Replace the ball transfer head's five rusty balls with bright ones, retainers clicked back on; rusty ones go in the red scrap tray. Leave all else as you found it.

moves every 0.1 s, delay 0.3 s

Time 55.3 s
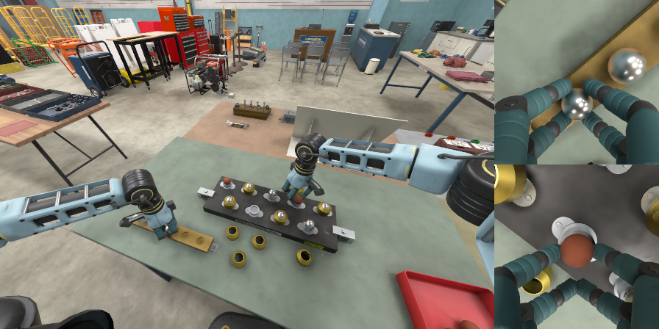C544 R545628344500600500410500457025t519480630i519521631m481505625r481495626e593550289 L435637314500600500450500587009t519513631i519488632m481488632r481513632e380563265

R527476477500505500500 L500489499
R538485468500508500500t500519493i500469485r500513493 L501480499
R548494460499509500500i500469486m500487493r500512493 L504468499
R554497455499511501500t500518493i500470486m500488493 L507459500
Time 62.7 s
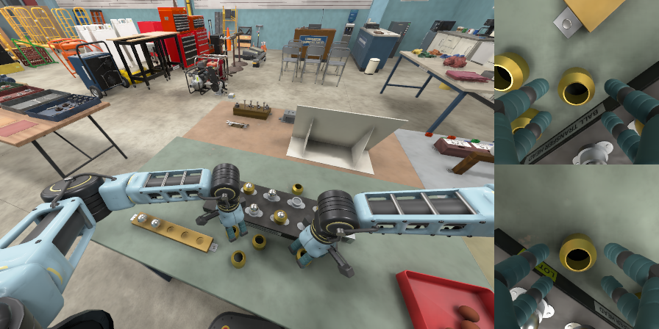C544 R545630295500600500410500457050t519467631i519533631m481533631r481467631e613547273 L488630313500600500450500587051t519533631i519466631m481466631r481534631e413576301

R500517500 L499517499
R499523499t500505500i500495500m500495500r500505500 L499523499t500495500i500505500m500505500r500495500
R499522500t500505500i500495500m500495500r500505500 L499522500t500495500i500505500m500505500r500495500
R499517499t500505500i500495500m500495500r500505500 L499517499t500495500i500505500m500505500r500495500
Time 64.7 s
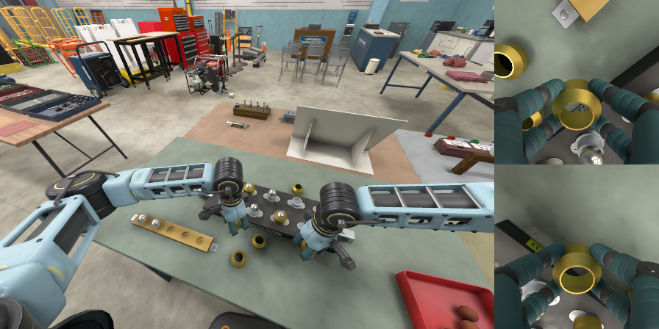C543 R546625299500600501410500457020t520483629i519519631m481519630r481481630e613545273 L491625317500600500450500587020t520518629i519481631m481480630r481520630e415575302

R510513529 L527512523
R505523515 L514523513
R501526506 L506528505
R499524501 L501526500
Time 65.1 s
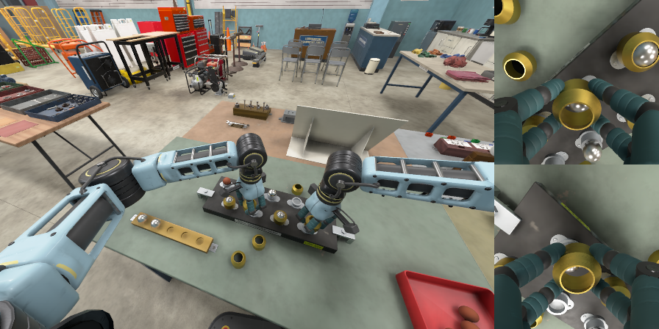C544 R550619314499600500410499457020t520483629i519519631m481519630r481481630e612543272 L504619328499600499450500587020t520518629i519481631m481480630r481520630e429571308

R499520499 L499521499
R499517499 L499517499
R500516499 L499516499
R500515499e497504504 L499515499
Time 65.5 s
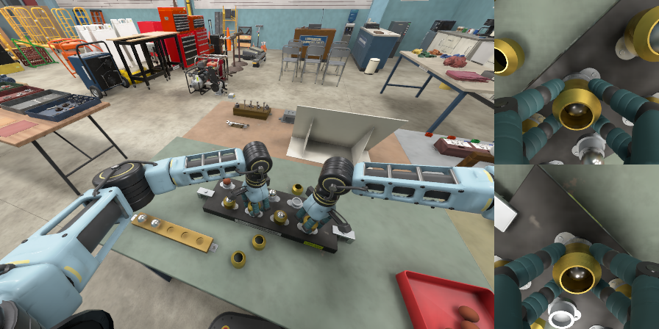C544 R551628317500600500410500457020t520483629i519519631m481519630r481481630e611546275 L507628330500600500450500587020t520518629i519481631m481480630r481520630e434574308

R500517499e497504504 L499517500
R501517500 L499517500
R501515500 L499515500
R501507500 L499506501
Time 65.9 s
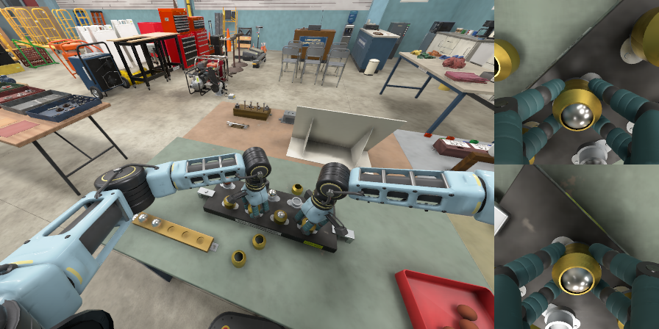C543 R552631318500600501410500457020t520483629i519519630m481519630r481481630e610548277 L507631332500600501450499587020t520518629i519482630m481481630r481520630e434577309

R501499500 L499498501
R501498500 L499497501
R501498500
hold
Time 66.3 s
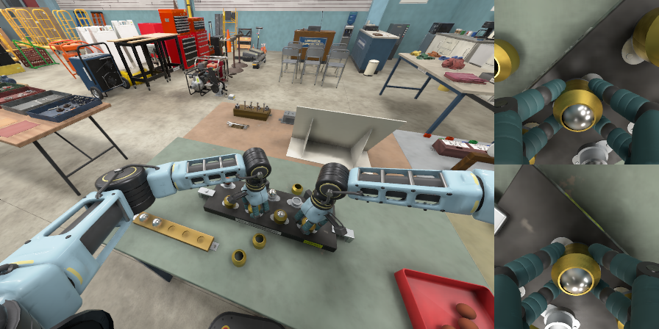C543 R552631318500600501410500457020t520482629i519518630m481518630r481481630e610548278 L507631332500600501450499587019t520518629i519482630m481481630r481520630e434577309

hold
Rt499514495i500476490m500477490r500524490 Lt499485494i500523489m500524489r500476490
R501500500t500505498i500492497m500492497r500508497 L499499500t500495498i500508497m500509497r500492497
Rt500499500i500501500m500501500r500499500 Lt500501500i500499500m500499500r500501500
Rt500497500i500503500m500503500r500497500 Lt500503500i500497500m500497500r500503500
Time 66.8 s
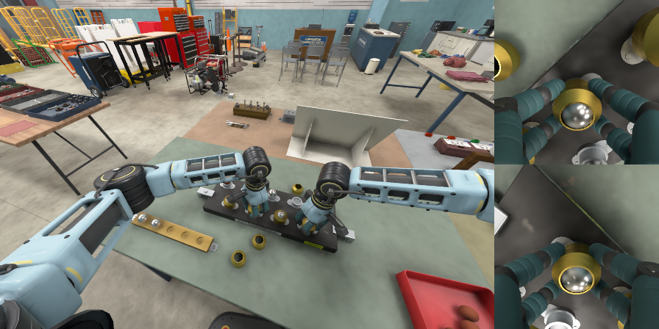C544 R551630317499600500410500457020t520482629i519519630m481519630r481481630e610547276 L507631331500600500450500587020t520518629i519482630m481481630r481520630e433576308

Rt499495500i500504500m500504500r500495500 Lt500505500i500496500m500496500r500505500
R500498499t499490501i500508500m500508500r500491500 L500498500t499507500i500493500m500494500r500507500
R500491499t499489501i500508500m500508501r500492501 L500491499t499507501i500493500m500494500
R499483499t499494501m500507501r500495501 L499483499t499504501r500503500
R497473500i500502500m500503500 L497473498i500498500m500499500r500500501
R492469503501500500500m500501500 L494469498r500500501
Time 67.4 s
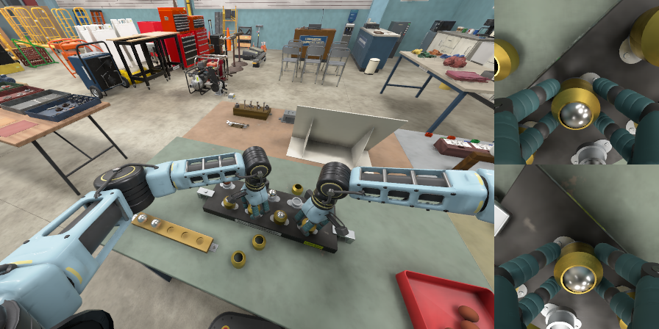C544 R552631317500600500410500457033t520476630i519525631m481525630r481476630e610547276 L506631331500600500450500587032t520523630i519476631m481475631r481525630e433576307

R483474509502500501500i500499500m500499500 L487474497
R473483517504500502500 L478483496
R460492525507500503500 L465493496
R450497532509500504500e467498528 L455497495
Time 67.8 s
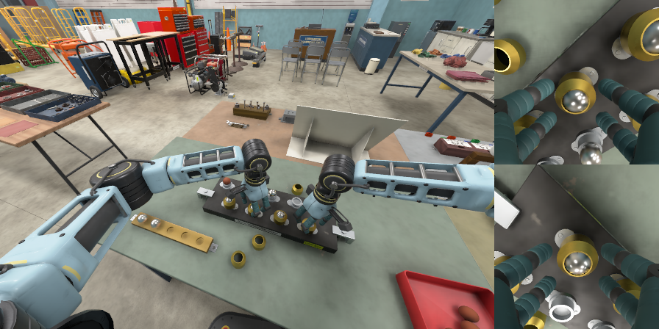C544 R551623317500600501410500457044t519470631i519530631m481531631r481471631e610545275 L506623330500600500450500587040t519528631i519471631m481472631r481528631e432573308

R443499536510500505500e461500530 L446499493
R440499538511500505500e456503530 L441500491
R439499538512500505500e455505527 L438500491
R440500538512500506500e454507524 L438500491
